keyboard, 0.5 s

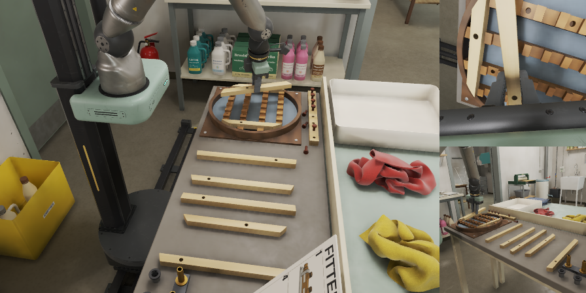R 114 616 1112, -1 99 17, 17 17 -97, 20. Base. Camera 703, -1 62 78, 100 2 0

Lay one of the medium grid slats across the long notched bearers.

> d8 f25 w40 e18 j1 x20
